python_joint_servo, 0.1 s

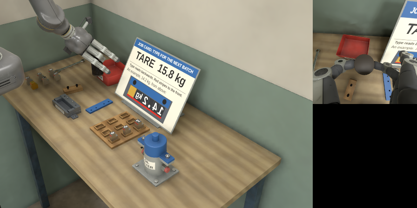R joints -45 41 -29 136 17 -32 125, 569 81 155, 63 -9 -77, -14 -99 0, 44, tips 0 -36 160, 30 103 173, 0 30 160, -30 97 176. Torso joints 929. Base. Camera -291 -983 818, 63 54 -56, 65 -76 0
arm.servo_j([-0.794, 0.714, -0.503, 2.380, 0.293, -0.552, 2.190])
arm.gripper.move(0.044)
arm.move_thumb(0.000, -0.036, 0.160)
arm.move_index(0.030, 0.103, 0.173)
arm.move_middle(0.000, 0.030, 0.160)
arm.move_ring(-0.030, 0.097, 0.176)
torso.move(0.929)
base.move(0.000, 0.000, 0.000)

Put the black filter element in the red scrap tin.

arm.servo_j([-0.770, 0.665, -0.500, 2.289, 0.208, -0.425, 2.113])
arm.gripper.move(0.029)
arm.move_thumb(0.000, -0.026, 0.156)
arm.move_index(0.030, 0.102, 0.174)
arm.move_middle(0.000, 0.016, 0.154)
